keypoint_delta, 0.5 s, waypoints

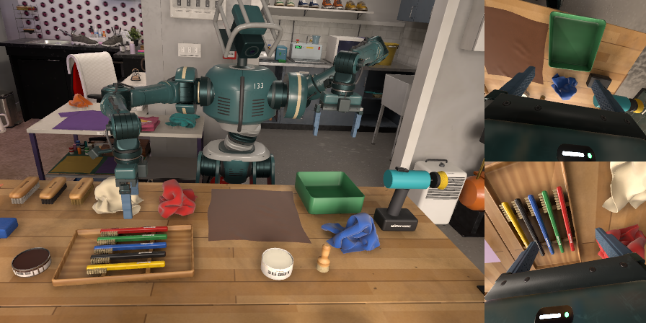R -266 485 749, -1 100 -3, -15 3 99, 110. L 305 339 969, 0 100 0, 100 0 3, 110. Base. Camera 604, 2 43 90, 100 -6 0

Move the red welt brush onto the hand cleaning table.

R498499501502504507502497507 L500500500 B500500500
